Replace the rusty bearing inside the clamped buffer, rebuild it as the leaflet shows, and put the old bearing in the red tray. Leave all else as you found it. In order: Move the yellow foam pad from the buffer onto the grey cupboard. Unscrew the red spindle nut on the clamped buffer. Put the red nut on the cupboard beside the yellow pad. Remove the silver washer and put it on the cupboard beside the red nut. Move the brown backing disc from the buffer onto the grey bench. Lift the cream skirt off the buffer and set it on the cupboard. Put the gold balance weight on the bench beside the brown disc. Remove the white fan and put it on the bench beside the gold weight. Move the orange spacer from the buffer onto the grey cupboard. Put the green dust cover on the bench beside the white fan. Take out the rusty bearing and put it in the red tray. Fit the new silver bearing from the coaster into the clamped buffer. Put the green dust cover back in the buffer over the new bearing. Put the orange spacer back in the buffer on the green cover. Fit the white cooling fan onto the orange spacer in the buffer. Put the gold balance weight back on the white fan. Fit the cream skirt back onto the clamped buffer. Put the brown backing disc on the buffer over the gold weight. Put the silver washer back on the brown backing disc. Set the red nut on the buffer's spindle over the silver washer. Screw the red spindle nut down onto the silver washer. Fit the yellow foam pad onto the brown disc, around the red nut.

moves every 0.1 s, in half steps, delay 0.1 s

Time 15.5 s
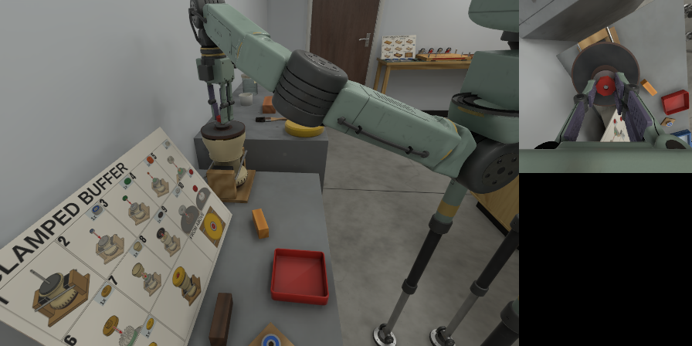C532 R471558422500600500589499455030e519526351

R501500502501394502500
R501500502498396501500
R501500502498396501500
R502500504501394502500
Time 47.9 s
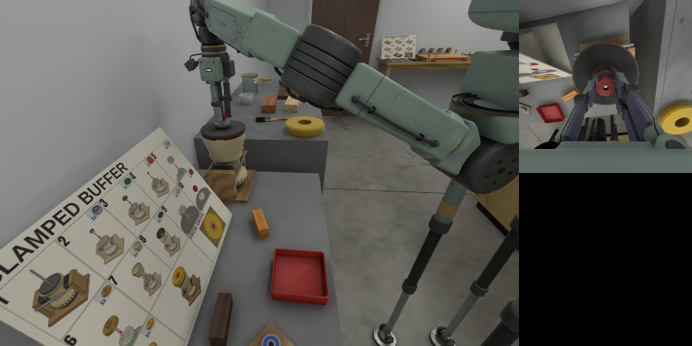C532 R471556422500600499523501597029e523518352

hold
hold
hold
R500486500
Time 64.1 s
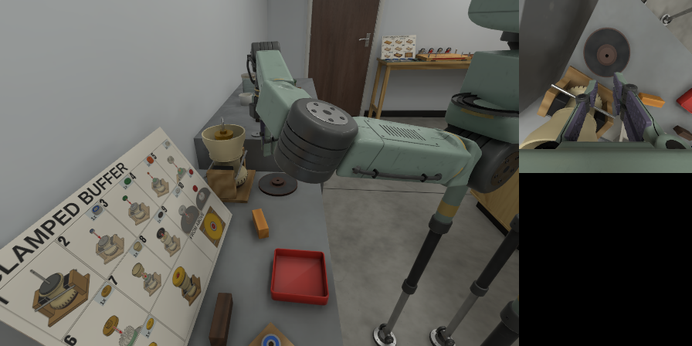C532 R502580417500600500546500411022e519538331

R443424478
R438434476
R433458474
R433486474
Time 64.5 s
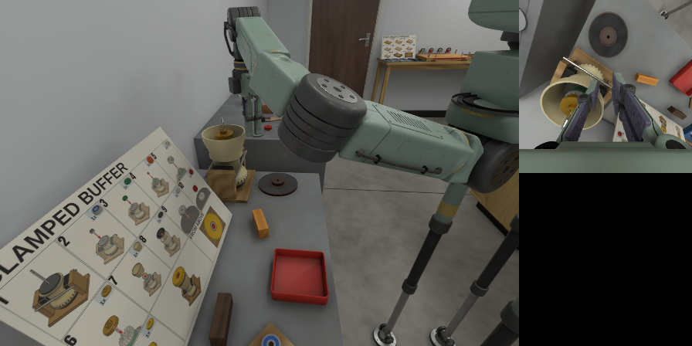C532 R490563413501600500546500411022e520531333

R445512477
R466532486499500503500
R482534492
R495528498e502502490
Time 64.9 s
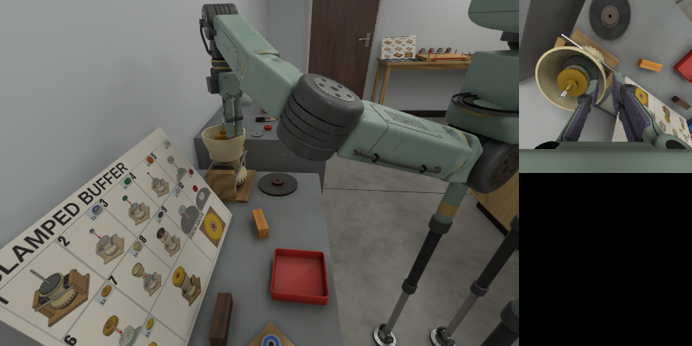C532 R479564408501600500546500411022e520532333

R500522500e505492491
R500516500e506492493
R500510500e503494497
hold
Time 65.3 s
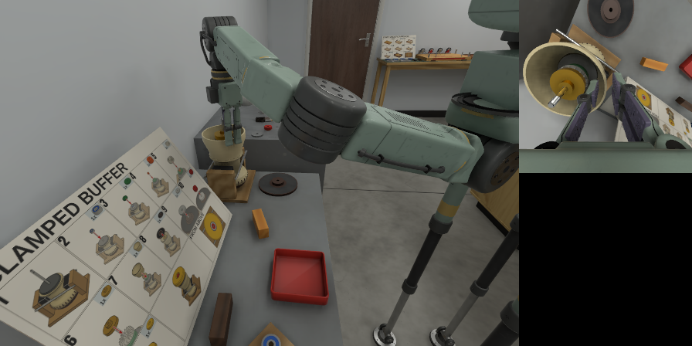C532 R478570408500600499546500411022e520532332

hold
R500500500500500500478
hold
hold
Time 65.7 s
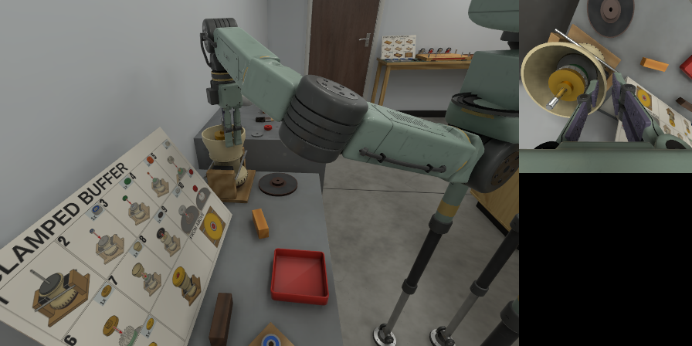C532 R478570408500600499546500411022e520531332

hold
hold
hold
hold
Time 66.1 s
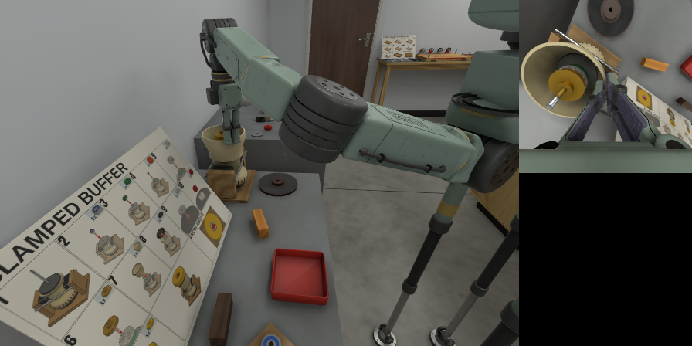C532 R478570408500600499546500411003e520531332

hold
hold
hold
R500496500
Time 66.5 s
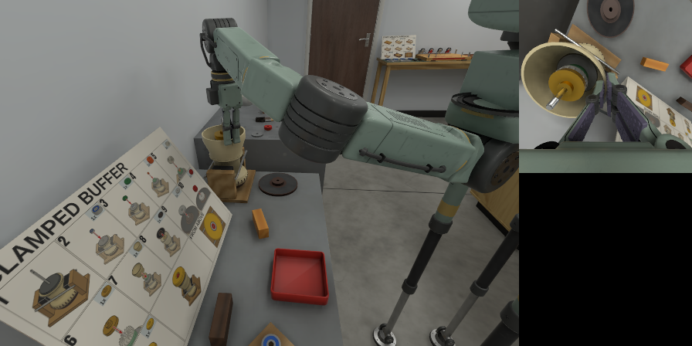C532 R478570408500600499545500411003e520532332

R500490500
R500472500
R500456500
R500444500
R500436500
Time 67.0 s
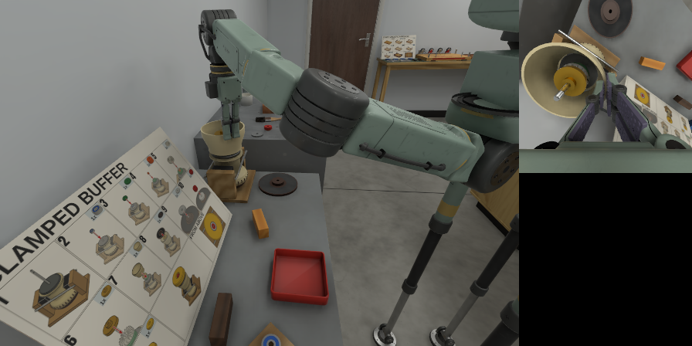C532 R478564408500600499546499411003e521529333

R500428500
R501430502
R501434502
R501436502
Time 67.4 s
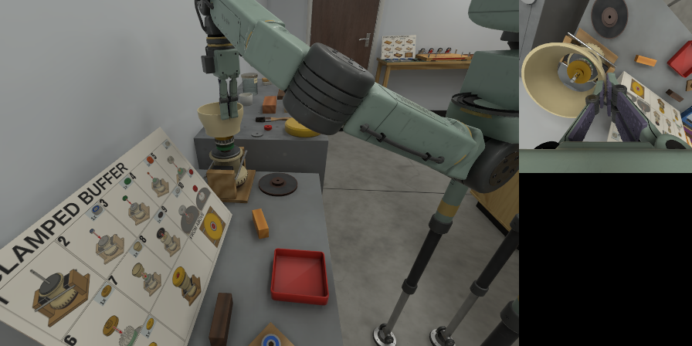C532 R478550408500600499546499411003e523522337

R501450517
R498464538
R497480566
R498490588
